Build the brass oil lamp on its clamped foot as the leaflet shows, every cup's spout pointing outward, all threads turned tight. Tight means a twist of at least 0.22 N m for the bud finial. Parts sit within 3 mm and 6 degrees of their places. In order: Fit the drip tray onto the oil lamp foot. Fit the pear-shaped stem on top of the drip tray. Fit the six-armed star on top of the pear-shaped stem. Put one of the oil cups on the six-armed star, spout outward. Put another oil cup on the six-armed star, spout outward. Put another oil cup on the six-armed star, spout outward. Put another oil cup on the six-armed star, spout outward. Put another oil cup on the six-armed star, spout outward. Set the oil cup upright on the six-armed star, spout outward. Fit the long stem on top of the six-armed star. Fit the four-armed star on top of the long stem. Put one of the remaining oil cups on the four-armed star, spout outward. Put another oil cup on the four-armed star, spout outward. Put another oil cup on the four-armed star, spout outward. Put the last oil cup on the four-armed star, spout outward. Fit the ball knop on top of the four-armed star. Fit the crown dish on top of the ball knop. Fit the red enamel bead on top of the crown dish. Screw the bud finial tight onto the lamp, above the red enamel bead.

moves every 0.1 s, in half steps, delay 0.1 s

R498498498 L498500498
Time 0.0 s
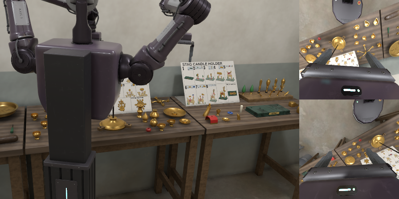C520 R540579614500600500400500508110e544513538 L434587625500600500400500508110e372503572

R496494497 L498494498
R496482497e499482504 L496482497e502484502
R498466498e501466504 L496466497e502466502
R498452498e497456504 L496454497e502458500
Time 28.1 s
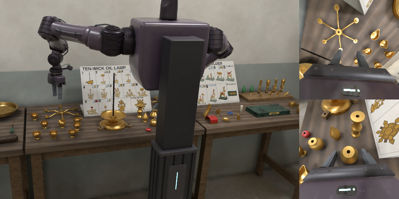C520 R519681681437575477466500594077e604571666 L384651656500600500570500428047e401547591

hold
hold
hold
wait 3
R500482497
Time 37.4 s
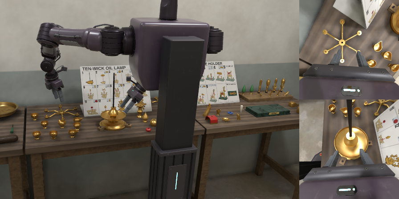C520 R479661650445581480466499594067e580563673 L385658665521595521573499431047e400555588

R645508513512500462500 L503532541535492471500
R647512512512500462500e552474492 L504532539533494474500
R649514514512502462500e554486489 L505532528525496481500
R647516512513502463500e555500484 L505532513515498489500
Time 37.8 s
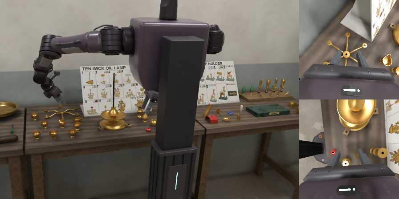C520 R509663653468594489467500594058e592555672 L385666674539580545576500435047e402568589

R636518512512500465500e544504486 L504524505506498495500
R615518510510500468500e532512488
R586522506507502476500e521520490
R555526502505502486500e507520493 L502498497502500501500
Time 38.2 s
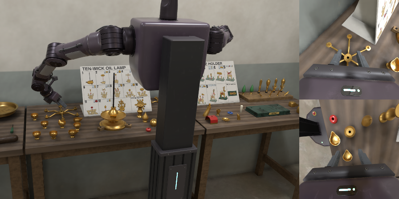C520 R538666656493600498467500595058e604555669 L385671676543575551577499436047e406576592

R529522501503500492500e498514499
R512510501
hold
L504496498
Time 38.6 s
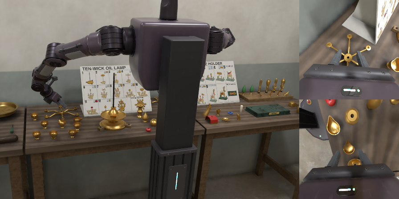C520 R545671657500600500468500595058e605558668 L385671676543574551577500436047e406576592

hold
hold
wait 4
L501510498
L498524496
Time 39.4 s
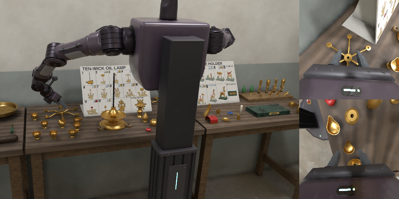C520 R545671657500600500468500595058e605558668 L385671676543574551577500436047e405575592

L500534497
L501534498
L504526498500500500500
L505514496
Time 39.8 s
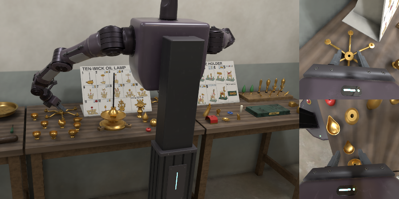C520 R545671657500600500468500595058e605558668 L384679676543574551577500436047e412583597

L505504496
hold
hold
L503496495500500500473
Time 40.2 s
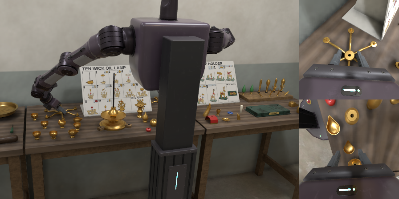C520 R545670657500600500468500595058e605558668 L384681676543574551577500436047e417587600

hold
Le501504498
L507496497
hold
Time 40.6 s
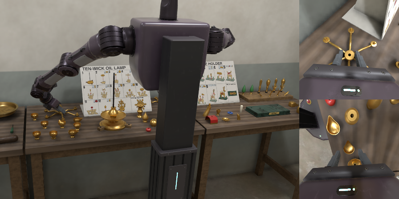C520 R545670657500600500468500595058e605558668 L384681676543574551577499436033e417588600

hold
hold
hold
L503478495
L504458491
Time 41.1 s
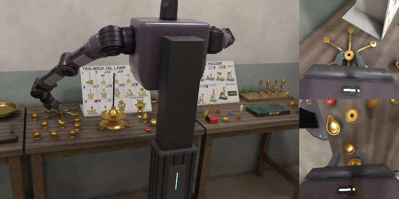C520 R545671657500600500468500595058e605558668 L384681676543574551577499436033e417588600

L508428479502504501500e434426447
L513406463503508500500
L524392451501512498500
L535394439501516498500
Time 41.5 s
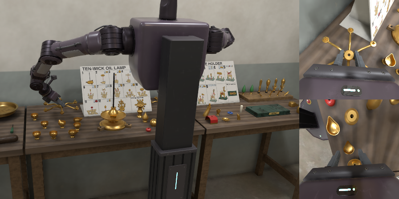C520 R545670657500600500468500595058e605558668 L386666671544575550574500433033e402572587

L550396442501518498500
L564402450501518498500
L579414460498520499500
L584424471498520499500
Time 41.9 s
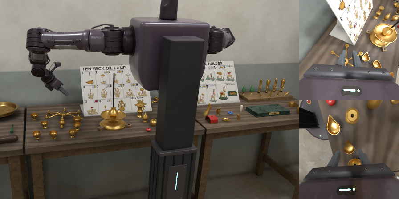C520 R545670657500600500468500595058e605558668 L397644659550574544565501424020e395557568

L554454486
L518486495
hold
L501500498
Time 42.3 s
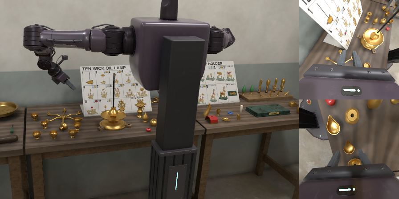C520 R545671657500600500468500595058e605558668 L406636657553574540560501420020e395553561

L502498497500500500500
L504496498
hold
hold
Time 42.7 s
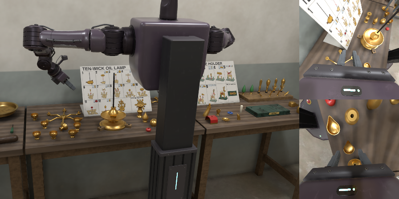C520 R545670657500600500468500595058e605558668 L406636657553574540560500420020e395553561

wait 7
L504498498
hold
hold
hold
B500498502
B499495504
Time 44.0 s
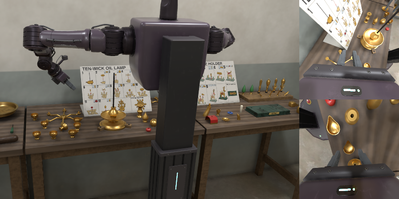C520 R545670657500600500468500595058e605558668 L406636657554574540560500420020e395553561

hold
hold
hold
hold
